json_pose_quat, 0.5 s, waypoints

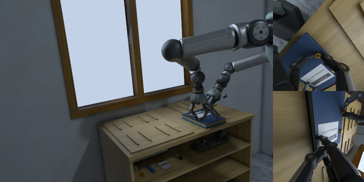R 440 315 38, -26 61 -75, -30 69 66, 0, tips 0 27 135, 23 9 155, 0 34 155, -23 10 156. L 297 410 45, 0 0 -100, 41 91 0, 12, tips 0 14 145, 23 -104 128, 0 -15 146, -23 -104 128. Base. Camera -843 782 495, 98 -2 -22, -4 -99 -10
{"right": {"position": [0.440, 0.315, 0.038], "rotation": [0.069, 0.190, -0.917, -0.345], "gripper": 0.000, "thumb": [0.000, 0.027, 0.135], "index": [0.023, 0.009, 0.155], "middle": [0.000, 0.034, 0.155], "ring": [-0.023, 0.010, 0.156]}, "left": {"position": [0.297, 0.410, 0.045], "rotation": [0.002, -0.207, -0.978, 0.000], "gripper": 0.012, "thumb": [0.000, 0.014, 0.145], "index": [0.023, -0.104, 0.128], "middle": [0.000, -0.015, 0.146], "ring": [-0.023, -0.104, 0.128]}, "base": [0.000, 0.000, 0.000]}

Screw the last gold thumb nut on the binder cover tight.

{"right": {"position": [0.440, 0.312, 0.028], "rotation": [0.067, 0.189, -0.920, -0.336], "thumb": [0.000, 0.031, 0.131], "index": [0.023, -0.003, 0.152], "middle": [0.000, 0.022, 0.155], "ring": [-0.023, 0.000, 0.154]}, "left": {"position": [0.298, 0.409, 0.045], "rotation": [0.002, -0.721, -0.693, 0.000], "gripper": 0.000, "thumb": [0.000, 0.006, 0.142], "index": [0.023, -0.103, 0.128], "middle": [0.000, -0.004, 0.140]}}
